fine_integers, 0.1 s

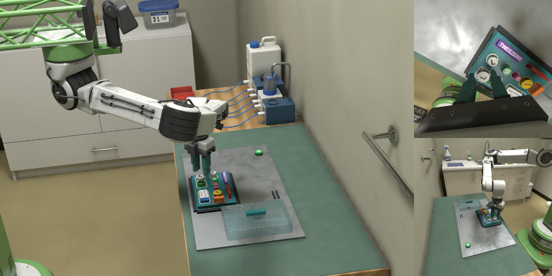R 681 73 865, 0 0 -100, 71 -71 0, 34. Base. Camera 598 -1555 1861, 6 88 -47, 99 -10 -7
68051,7253,86489,-28997,-12046,-20,3413,0,0,0

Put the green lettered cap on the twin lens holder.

71273,9461,88235,-27588,-15074,-14,4413,-2,-2,-3
